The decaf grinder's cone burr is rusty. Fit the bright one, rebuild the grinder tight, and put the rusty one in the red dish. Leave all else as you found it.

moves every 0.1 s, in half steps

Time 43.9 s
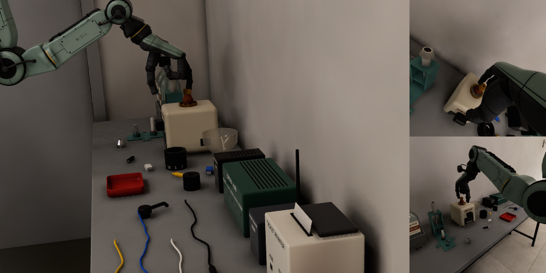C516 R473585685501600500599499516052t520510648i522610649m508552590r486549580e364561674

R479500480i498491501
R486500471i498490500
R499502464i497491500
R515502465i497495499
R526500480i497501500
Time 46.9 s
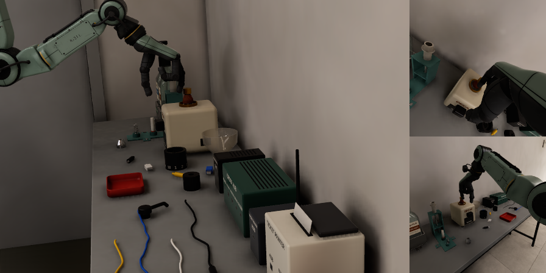C516 R470585680500600500599500516046t520510648i520597650m508552590r486549580e362561674

R521500485i500505500
R526500496i500506500
R526498506i500509500
R525500516i500512500
R520500524i501513500
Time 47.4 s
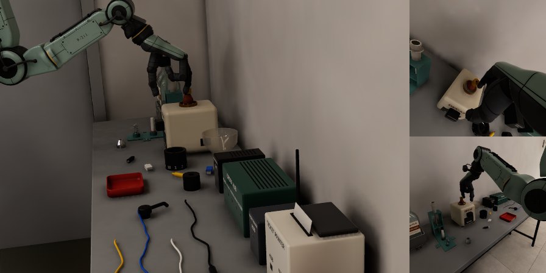C516 R475585678500600500599500515046t520510648i518597649m508552590r486549580e367561673

R512500531i502512500
R498500532
R488500525i502501501
R481498515i500496501
R478500504i500494500
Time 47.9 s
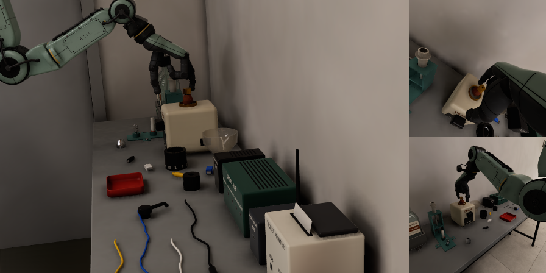C516 R475585685500600500599500516052t520510648i520609650m508552590r486549580e366561674

R476500498i499493500
R475500492i499491500
R479500480i498490500
R486500469i498490500
R501502464i497493500
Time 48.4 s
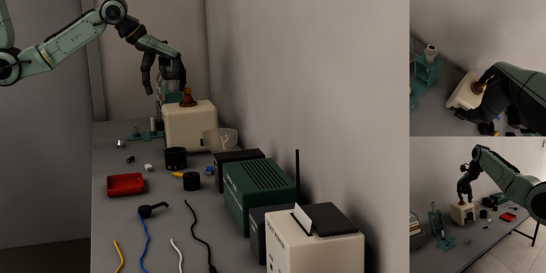C516 R470585684500600500598500517049t520510648i522602650m508552590r486549580e361561674

R514502469i497499500
R523500484i499502500
R526500496i500505500
R526500506i501507500
R523500514i501510500
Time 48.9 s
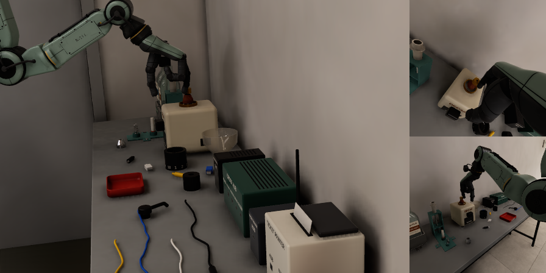C516 R474585678500600500599500516045t520510648i519595650m508552590r486549580e366561673

R518500523i501511500
R512500531i502510500
R498500534
R486498525
R479498515i501499500
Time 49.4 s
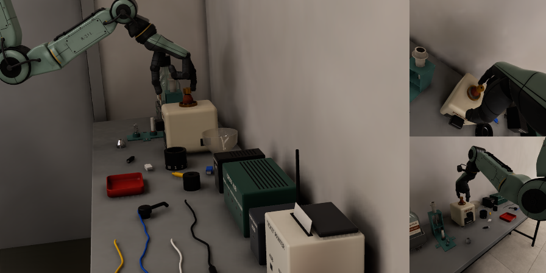C516 R476585685500600500599500516052t520510648i520609650m508552590r486549580e367561674

R478500504i501497500
R476502498i500495500
R477502492i499492500
R479500480i498490501
R486500471i498490501
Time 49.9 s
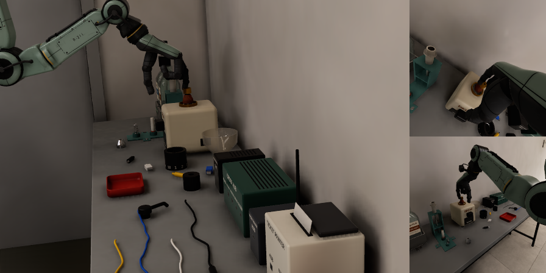C516 R470585685500600500599500517051t520510648i523607650m508552590r486549580e362561674

R501500464i497491500
R515502465i497495500
R526500480i498500500
R526500496i499503500
R524500508i499506500
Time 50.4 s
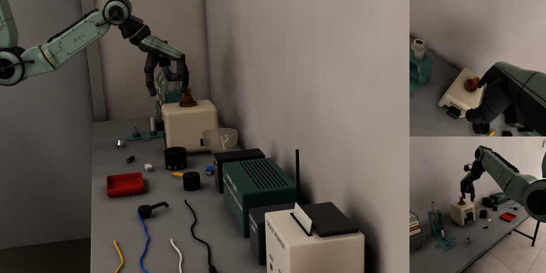C516 R473585678500600500599500516045t520510648i519596650m508552590r486549580e365561673

R521500516i500507500
R516500523i501508500
R508502527
R496502528
R486500523i501498500
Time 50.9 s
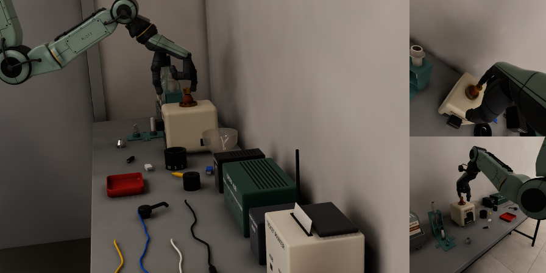C516 R477585683500600500599500516051t520510648i519607650m508552590r486549580e368560674

R481498515i501497500
R477500506i501495500
R474500498i500494500
R475500488i499495500
R482500479i498496500
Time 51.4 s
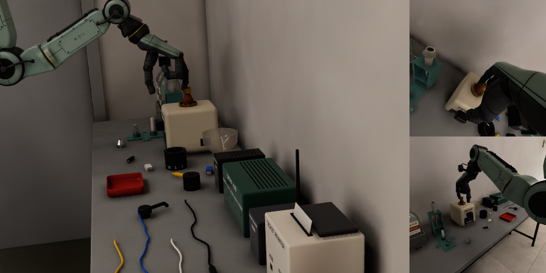C516 R471585685500600500599500517048t520510648i521601650m508552590r486549580e363561674

R490500471i498499500
R500500466i498501500
R508500467i499502500
R522500476i500502500
R533498486
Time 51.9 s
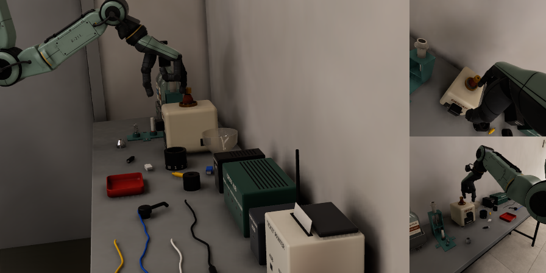C516 R472585677500600500599500516048t520510648i519601650m508552590r486549580e364561673

R536500505i501502500
R533500518
R522500530i500501500
R512498533
R504500522
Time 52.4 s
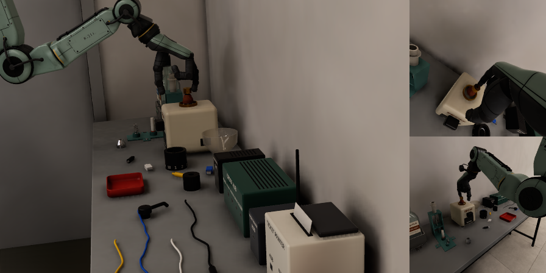C516 R479585682500600500599500516049t520510648i519603650m508552590r486549580e370560674

hold
R500500500
hold
hold
R508506501t500501500i500498499
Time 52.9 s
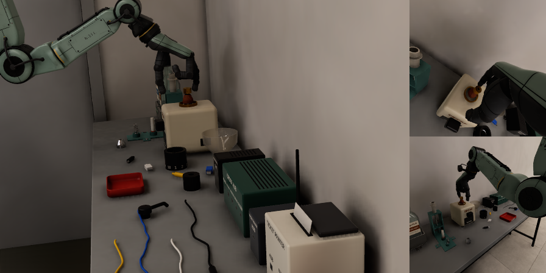C516 R479585683500600500599500516049t520510648i519603650m508552590r486549580e370560674

R516512501t500505494i500495493
R520514501t500506492i500494492
R520514499i500496491
R518514499t500502494i501496492
R516512501t501505491i501496492
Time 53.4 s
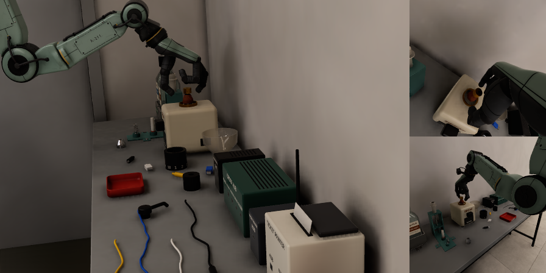C516 R484589683500600500599500516038t520516640i520595639m508552590r486549580e374559674

R510506501t502505490i502496492
Rt502505491i502496494
Rt501504495i501495497
Rt501504498i501495499
Rt500503499
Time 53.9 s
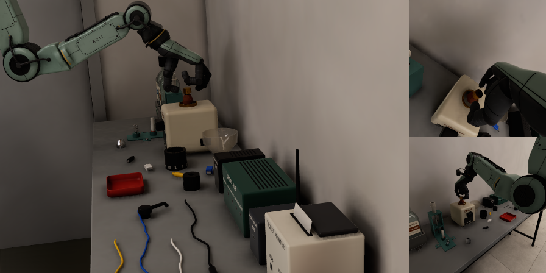C516 R485590683500600500599500516027t522524629i522587631m508552590r486549580e375559674

Ri500495500
Rt500502500i500495500
Rt500503500i500495500
Rt501505500i501495500
Rt500504500i501495500
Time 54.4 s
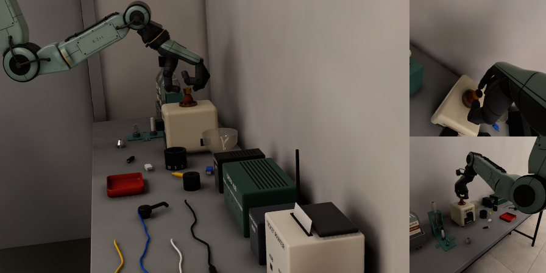C516 R485590683500600500599500516019t522528629i523580631m508552590r486549580e375559674

Rt500504500i501495500
Rt500503500i501495500
Rt500503500i500495500
Rt500503500i500495500
Rt500504500i500499500
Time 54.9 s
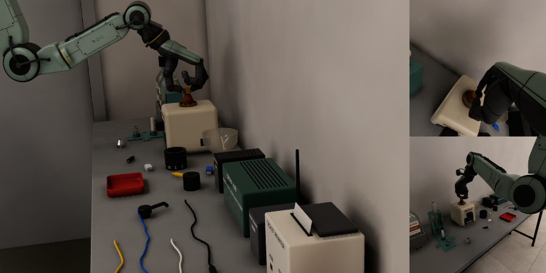C516 R485590683500600500599500516010t522534629i524574631m508552590r486549580e375559674

Rt500504500
Rt500504500
R500500500500496500500t500503498i501494497m500500499r500500499
R502500500500472500500t501506496i502490495m500500496r500500496
R502500500500446500500t501510495i502486494
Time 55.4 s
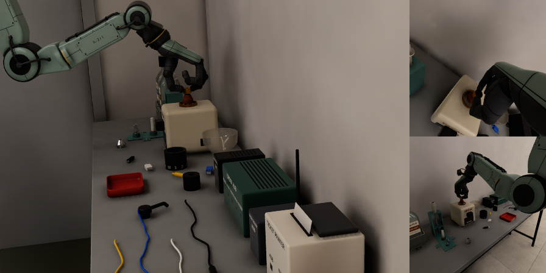C516 R485590683500600500598500520007t522537629i524573631m508552589r486549579e376559673

R502500500500432500500i502488494m500500496r500500496
R500500502500428500500i502487494m500500496r500500497
R500500502502424500500t501510496m500500496r500500497
R500500502502420502500m500500496r500501497
R500500500500418502500m500500496r500501497
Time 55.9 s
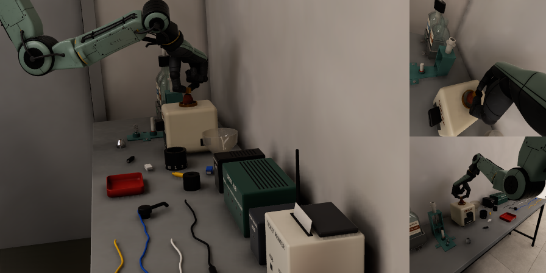C516 R486590684500600500558500581006t523537628i524572631m508552582r486549573e390554668

R500500500500416502500
R500500502500414502500m500500496r500501497
R500496500502438500500
R500492500502474500500
R498494498500494502500m500502498r500501498
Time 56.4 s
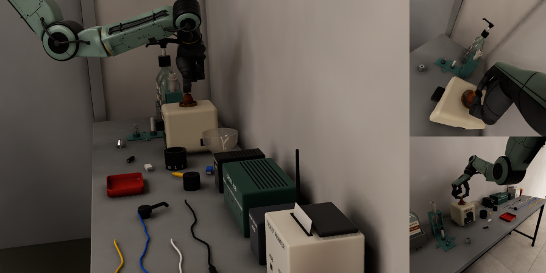C516 R486589684501600501502499600006t523537628i524572631m508553577r486550569e406545666

hold
R500498500
hold
hold
R498486498
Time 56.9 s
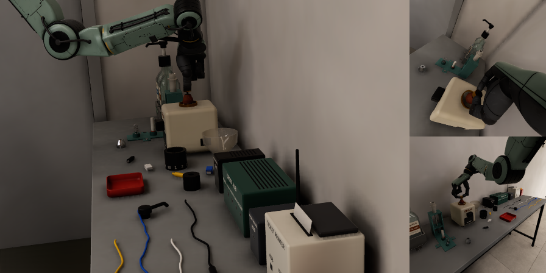C516 R486588684500600500501500600007t523537628i524572631m508555575r486551567e407544666

R494468498
R468466496500508500500
R432478491502516502500
R411502486502522502500
R407532485502526500500
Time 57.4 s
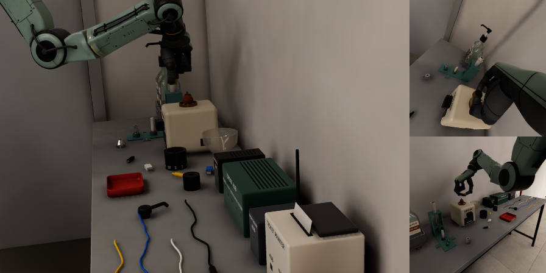C516 R474583682500600501512499599007t523537628i524572631m508555575r486551567e395551666

R409554485502528500500
R415566486502532500500
R419574486502536500500
R423582488500542500500
R427588489500548500500
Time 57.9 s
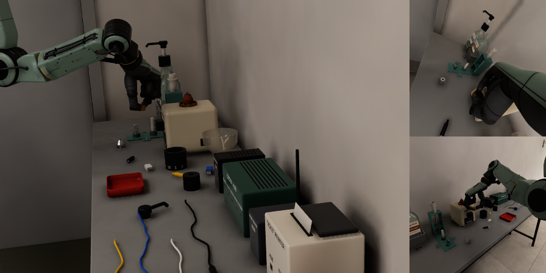C516 R451601678501600503544497590007t523537628i524572631m508555575r486551567e361561671

R437596487498554502500
R445602488496558502500
R459592491496548502500
R470578494496534500500
R484558497496520500500
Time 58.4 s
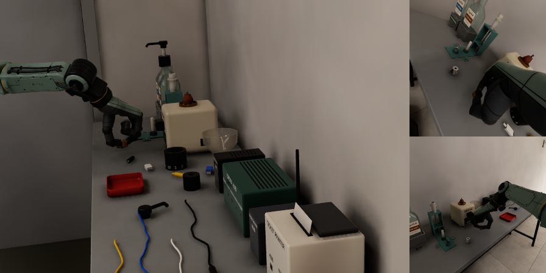C516 R437626675500600501579500562007t523537628i524572631m508555575r486551567e335561679

R494542500498508500500
R500524500
hold
hold
Rt500509497
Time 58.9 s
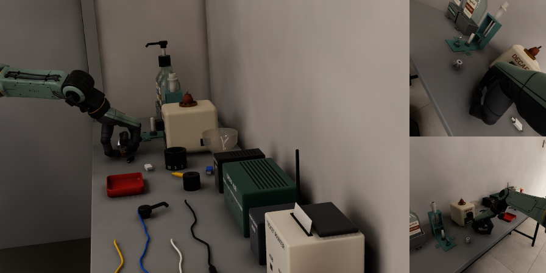C516 R436632675500600500581500559007t523537628i524572631m508555575r486551567e334560680

R502500500t500504499i501494498
Rt500499500i500500501
Ri500501500
R500498500
R500494500t500499499i500501499
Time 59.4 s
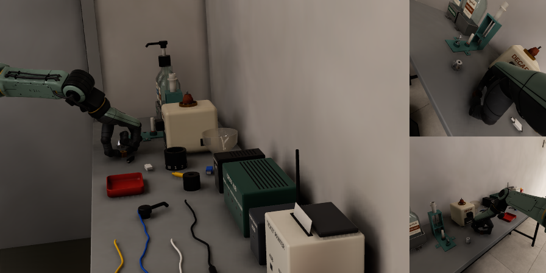C516 R436632675500600500581500559009t523536628i524574632m508555575r486551567e334561679

R500472500500502500500t500498499i500502499
R504444496502506498500t500494501i499507499m500499502r500499502
R515418487507520492500t500490501i499511499m500498507r500498506
R528402476511536489500m500498509r500499506
R538398471513546487500t499497500m500498509r500499507
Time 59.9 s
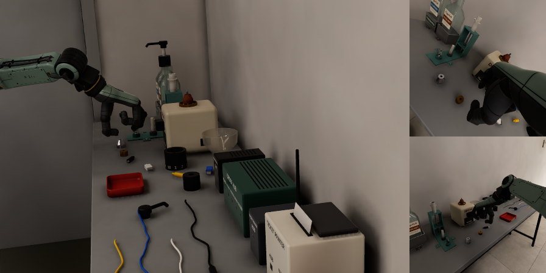C516 R441612672507600505591492542024t523526629i523584630m508552583r486550573e331560681

R550400470515552485500t499501500m500500507r500499506
R568408479513552483500r500499506
R581420492507546484500t500501500m500501503
R590442509501538490500
R595460523494534494500
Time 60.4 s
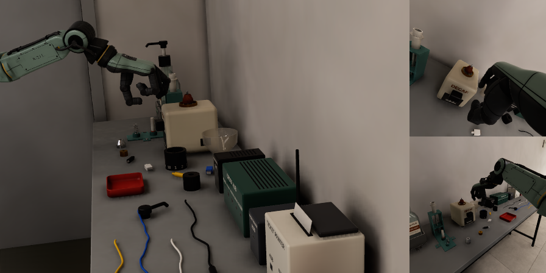C516 R459592669521598507598479502023t522527629i523585630m508552589r486549580e336561677

R588474534496532504500
R575484540499534514500
R567488541501536518500
R559488540501536520500
R552490536503534520500
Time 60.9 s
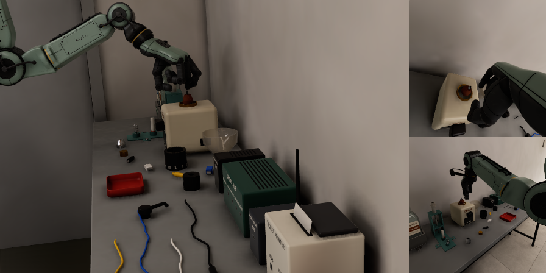C516 R481587680507600500594493467023t522527629i523585630m508553589r486549580e363561675

R538492527501526516500
R523492518499518512500
R511494509
R504498502500502502500
hold
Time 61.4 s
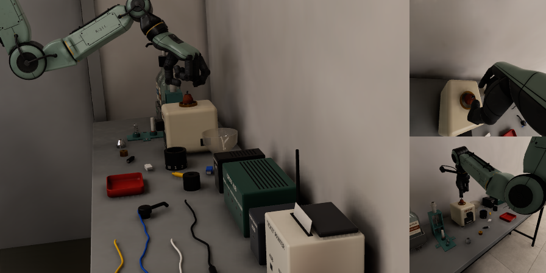C516 R485586683500600500590500456023t522527629i523585630m508553589r486549580e376559679

hold
hold
R500518502
R500538502
R500546502
R500540502
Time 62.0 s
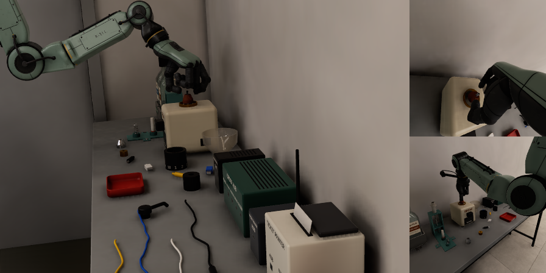C516 R485591683500600500590500456023t522527629i523585630m508553589r486549580e375559678

R500530500
R500522500
hold
R500504500
hold
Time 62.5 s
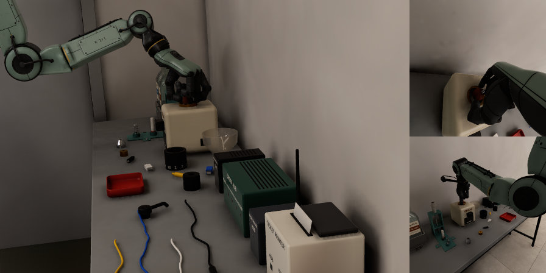C516 R485597683500600500590500457023t522527629i523585630m508553589r486549580e373559678

hold
hold
R500504500
Ri499500501
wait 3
Rt500503500i500497501
Rt500505500i500496501
Ri501495500
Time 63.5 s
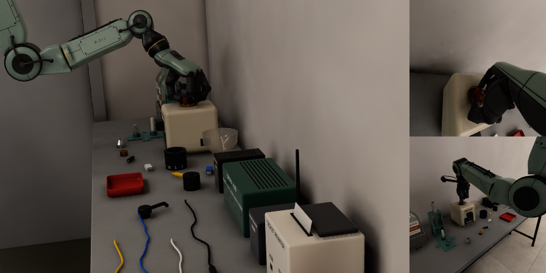C516 R485598683500600500590500456019t522530629i523582630m508553589r486549580e373559678

Ri501495500
Rt500497500i501495500
hold
Rt500500499i500499499
Rt500506498i500496498m500500497r500500497
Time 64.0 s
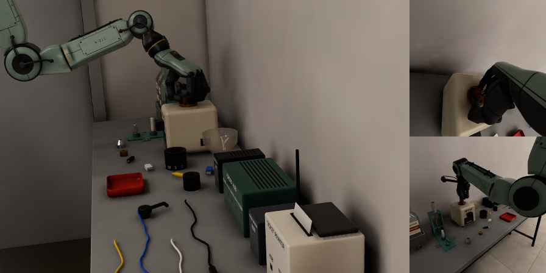C516 R485598683500600500590500456016t522530628i524577630m508553589r486549580e373559678

Rt501511497i501492497m500500496r500500496
Rt501510497i502491497
R498492502t501510497i502490496m500500496r500500497
R500478502i502489496m500500496r500500497
R502464502t500508498i501489496r500500497
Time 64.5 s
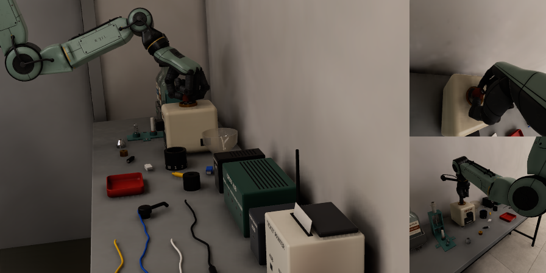C516 R485596683500600500590500456012t523534628i524578630m508553583r486549574e373559678

R500458500t501509497i502488495m500500496r500501497
R500456500t500509497m500500496r500501497
R498458498500500498500r500501497
R489460479501504486500m500500497r500501497
R476462448500510470500
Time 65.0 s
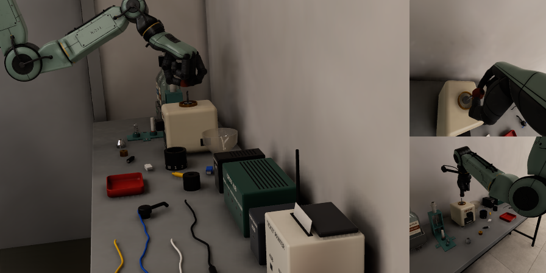C516 R484584680508600500589493455012t523534629i524577631m508553578r486550569e373559678

R460470421501514460500m500501498r500501498
R451488406501514458500
R449508400499512464500
R449526396496510474500
R451540398495508484500
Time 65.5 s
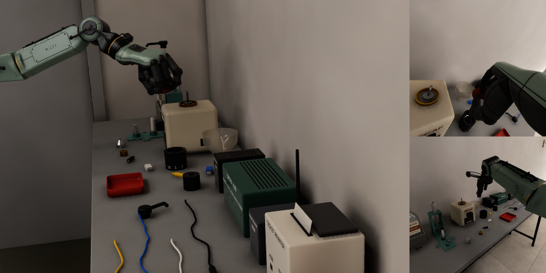C516 R472584653538593497577467446013t523534629i524577631m508554576r486551568e343562674

R451548400495508490500
R451554400492508495500
R453558402492508499500
R455560404492508503500
R455562406492508505500
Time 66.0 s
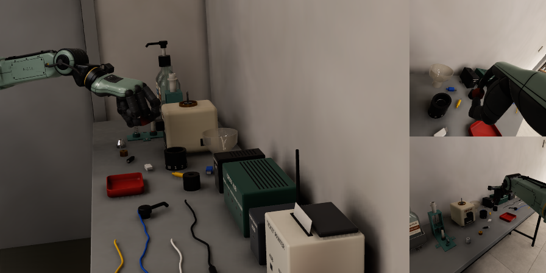C516 R459599627539591490573462443013t523534629i524577631m508554576r486551568e334560681

R456564409493510510500
R456568411497514516500
R464566421498518522500
R472564440500518526500
R483556459502516524500
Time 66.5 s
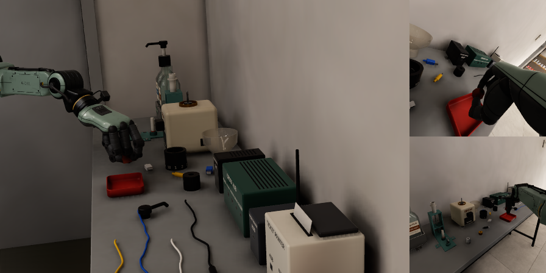C516 R449617606521597485570474434013t523534629i524577631m508554576r486551568e341561681

R491544479501510516500
R496528494
R498512500
R500502500
hold
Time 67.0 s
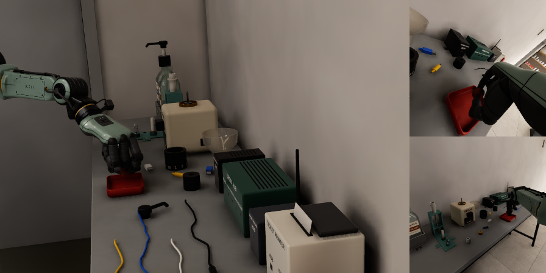C516 R448622605516597484570477432013t523534629i524577631m508554576r486551568e344562679

hold
hold
R500514502
R498528502
R498530502
R500524500
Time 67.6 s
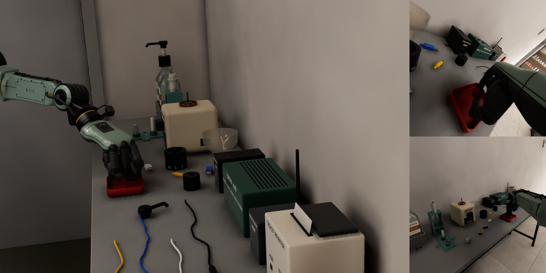C516 R448627605516597484570478432013t523534629i524577631m508554576r486551568e344562678

R500520500
R498518500
R498510500
hold
hold
Rt500506498i501491496r500501500
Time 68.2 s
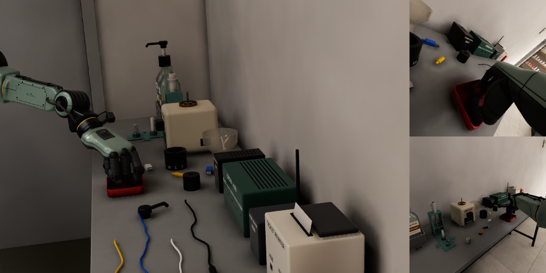C516 R448631605516597484570478432013t523534629i524577631m508554576r486551568e345562678

Rt500502499i500497498r500501500
R500498500t500499500i500501500r500499500
Rr500499500
R500498500t500499500
R500494500t500499500i500501500
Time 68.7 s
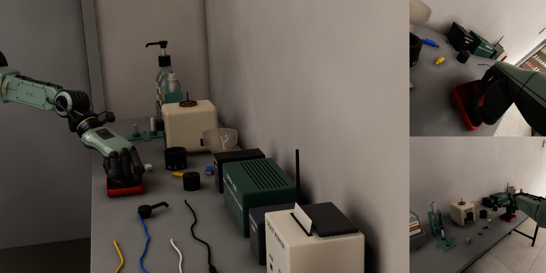C516 R448631605516597484570478432015t523533629i524579631m508554576r486551568e345562678

R500472502t500497500i500503500
R501450508500496500500t500494500i499507499m500499506r500499505
R503442540500480498500t500496500m500498509r500499506
R509444575498464496500m500498509r500500508
R511448599496452496500m500500507r500499507
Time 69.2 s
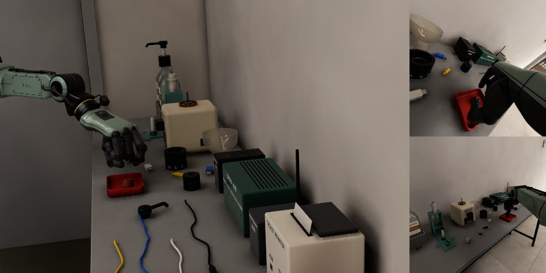C516 R449618613520597486578476443022t523528629i523585630m508552584r486550574e339561681

R512452611496446494500m500501505
R512454615497442492500r500499503
R510458615495438492500
R506464611493438491500r500500501
R502470606490438493500
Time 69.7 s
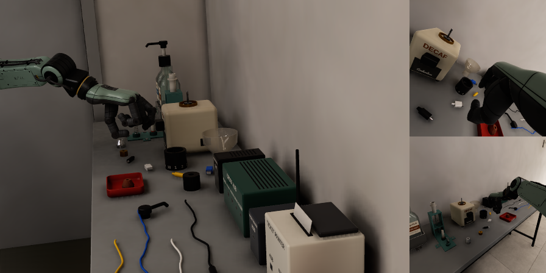C516 R452606644531595493595469493022t523528629i523586630m508553589r486549579e329559686

R499474598490436493500
R493482592488436493500
R490490585486434495500
R484496579486434497500
R479502569486436499500
